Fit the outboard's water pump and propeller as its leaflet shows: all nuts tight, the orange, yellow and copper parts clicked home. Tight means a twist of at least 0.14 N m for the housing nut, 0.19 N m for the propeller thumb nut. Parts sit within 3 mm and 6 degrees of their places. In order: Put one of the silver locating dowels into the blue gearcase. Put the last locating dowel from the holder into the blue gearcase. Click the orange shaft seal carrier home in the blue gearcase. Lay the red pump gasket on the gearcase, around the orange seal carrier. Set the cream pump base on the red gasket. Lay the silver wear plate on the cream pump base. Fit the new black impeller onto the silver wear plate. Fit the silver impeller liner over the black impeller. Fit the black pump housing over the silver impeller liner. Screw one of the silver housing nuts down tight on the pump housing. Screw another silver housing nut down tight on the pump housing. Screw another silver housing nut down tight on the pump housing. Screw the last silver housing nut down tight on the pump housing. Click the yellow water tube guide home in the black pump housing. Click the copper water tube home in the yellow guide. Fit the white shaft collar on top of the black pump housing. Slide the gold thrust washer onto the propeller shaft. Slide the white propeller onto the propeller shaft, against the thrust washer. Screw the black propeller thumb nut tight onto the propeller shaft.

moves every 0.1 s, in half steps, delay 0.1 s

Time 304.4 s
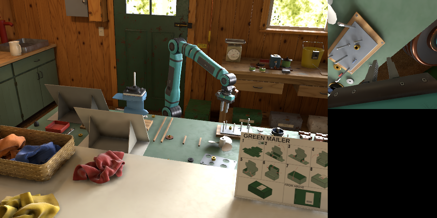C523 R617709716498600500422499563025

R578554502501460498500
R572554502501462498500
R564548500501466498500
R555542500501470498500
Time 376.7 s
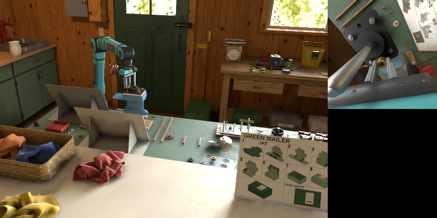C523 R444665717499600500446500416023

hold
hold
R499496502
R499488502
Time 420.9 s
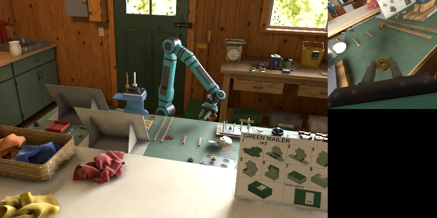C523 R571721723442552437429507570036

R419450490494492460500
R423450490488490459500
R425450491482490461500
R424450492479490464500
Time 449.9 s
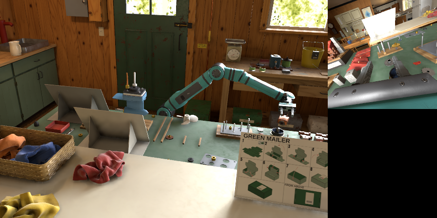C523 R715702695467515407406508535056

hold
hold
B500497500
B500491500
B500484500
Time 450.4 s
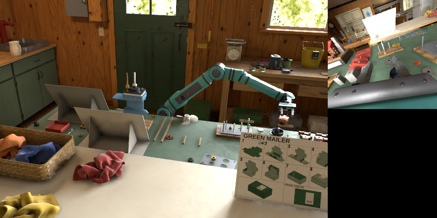C523 R715702695467515407406508534056

B500478500
B500471500
B500465500
B500460499
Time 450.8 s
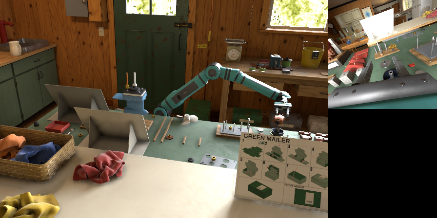C523 R704702698467515407406508534056

B500454499
B500449500
B500445500
B500441499
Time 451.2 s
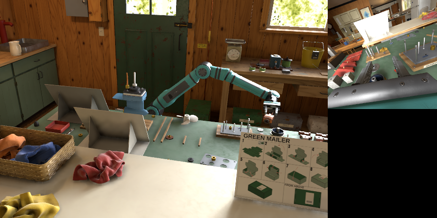C523 R684702702467515407406508534056

B500436499
B500433500
B500431500
B500429499
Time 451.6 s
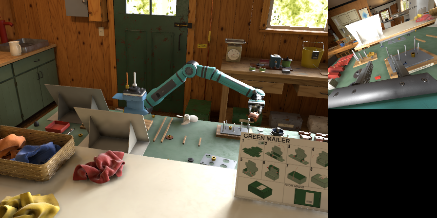C523 R657702708467515407407508535056

B500427499
B500426499
B500426499
B500426499
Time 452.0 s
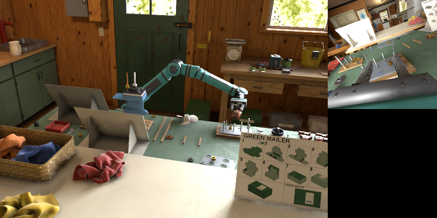C523 R626702715467515407407508535056

B500427500
B500429500
B500431499
B500433499
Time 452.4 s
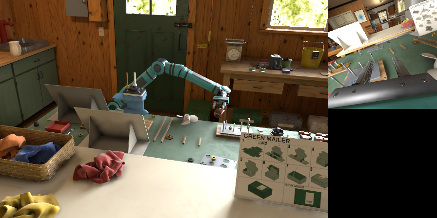C523 R595702722466515407407508535056

B500437500
B500441500
R499498502 B500444499
B500449499
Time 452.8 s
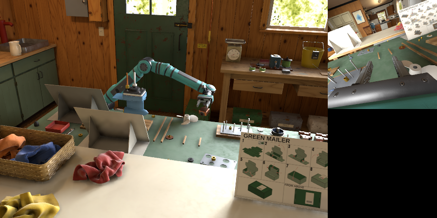C523 R569702727466515407407508535056

B500454500
B500460500
B500465500
B500471499
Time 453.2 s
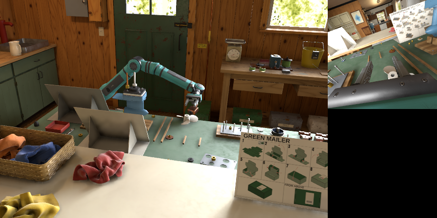C523 R550702732466515407407508535056

B499477499
B499484500
B500491500
hold
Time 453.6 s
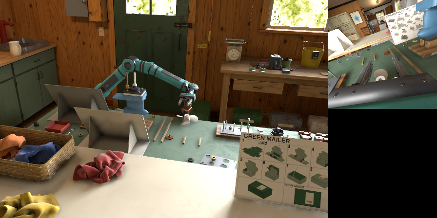C523 R541702734466515407407508535056

hold
hold
hold
hold
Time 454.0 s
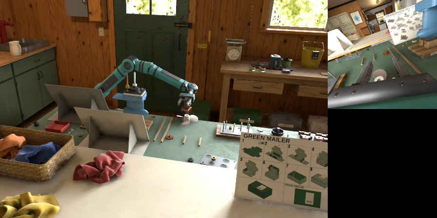C523 R541702734466515407407508535056

hold
R505504498499498502500
R511514494498494504500
R524528487495488506500
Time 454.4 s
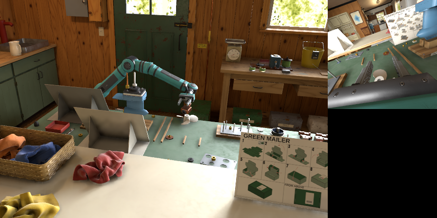C523 R542703733467515407406507534056

R530538483493484510500
R532540482492484512500
R527534484493486510500
R518522489495490506500
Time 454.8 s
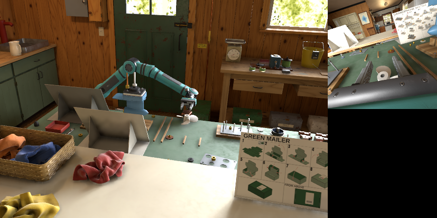C523 R548710729475509403403502525056

R511512494498494505500
R505504498
hold
hold
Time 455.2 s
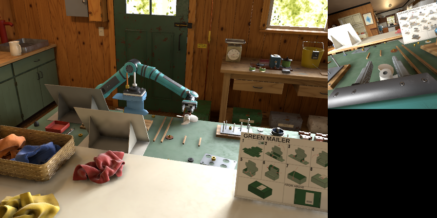C523 R549713728478507403403500522056

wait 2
R499502502
R498510504
R498522504498500499500
R498528504
R498530504
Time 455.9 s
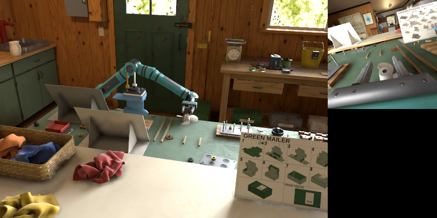C523 R549716728478507403403500522056

R499526502
R499522502
R499516502
R497508503
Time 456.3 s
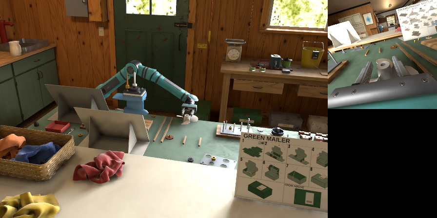C523 R549721728478507403403500522056

hold
hold
R499496502500500500475
hold
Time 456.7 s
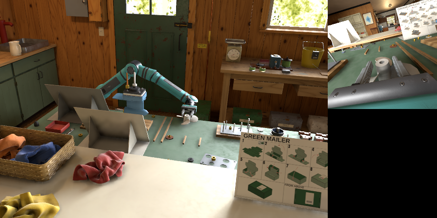C523 R549722728478507403403500522054

hold
hold
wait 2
R499488502
R497478503
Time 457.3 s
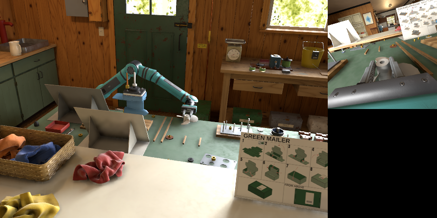C523 R549722728478507403403500522039

R486462507
R470454513499502497500
R441460524500504496500
R413474533499504493500
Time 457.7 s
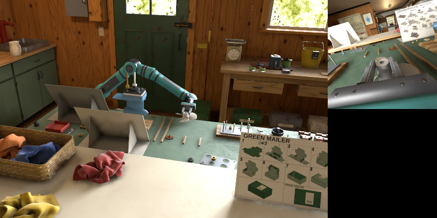C523 R544716730477507403403501523039

R392484541499506493500
R384488542499506488500
R384488544498508484500
R384486544496508479500
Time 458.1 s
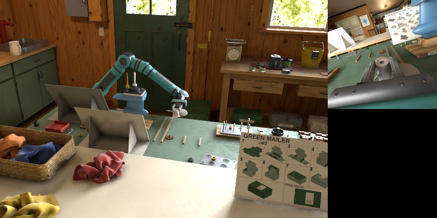C523 R524714738475508404404508526039

R384486544495508476500
R384484544495508472500
R384484544494508469500
R384484544493508466500
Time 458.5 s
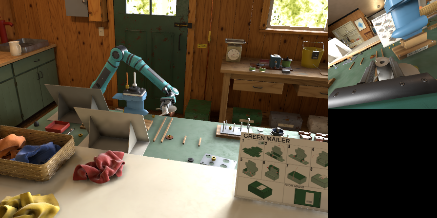C523 R502711746472509405408525530039

R384486544492508464500
R384484542491508461500
R387484541492508459500
R391484538492508459500
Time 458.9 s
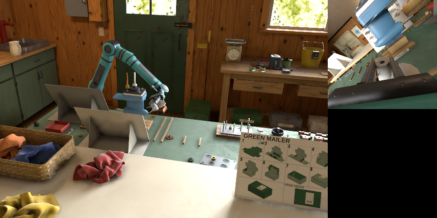C523 R481709754470511405418549531039

R395486538492508459500
R399486535490508458500
R402486533490508458500
R404486529491508461500
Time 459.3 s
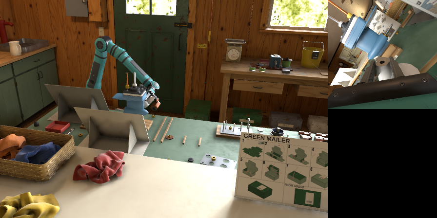C523 R462707761469514406436570531039

R403488525492508459500
R402488517492506459500
R402488508492506459500
R402490500494506460500
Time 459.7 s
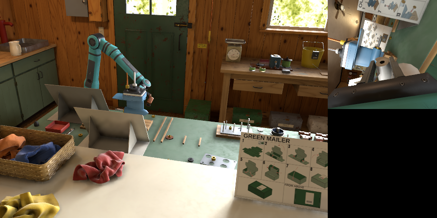C523 R444706764469517406458586529039

R401492486497506459500
R400494473497504459500
R401498451498502460500
R406502436499500462500
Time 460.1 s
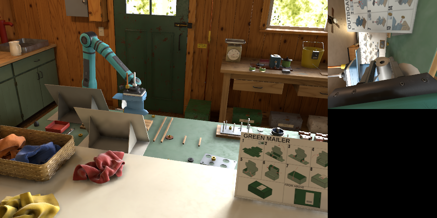C523 R425705759472523407483594528039

R418502419502498466500
R431504410504496471500
R445506407504494477500
R459506411503494484500
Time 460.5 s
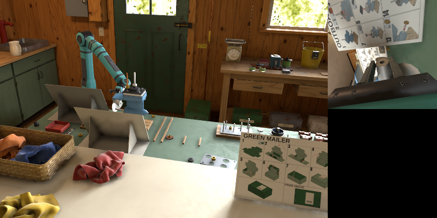C523 R411707743479530407501595530039

R470504421503494488500
R477504430504494491500
R482502443503494493500
R487502455
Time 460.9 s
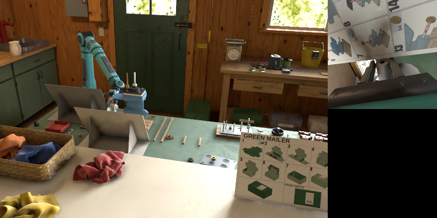C523 R406709729484534407507594533039

R492498470499496497500
R496498480499498497500
hold
hold
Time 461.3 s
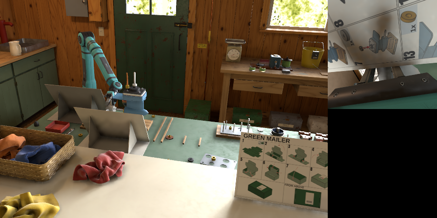C523 R405709724486534407508594533039

R499498502
hold
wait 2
R504494502
R511494500
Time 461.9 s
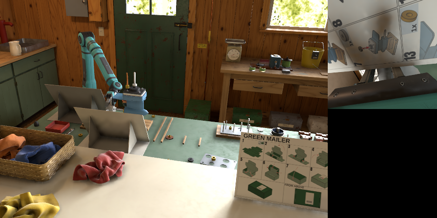C523 R405709724486534407507594533039

R516494498
R516494498
R513494499
R513494499
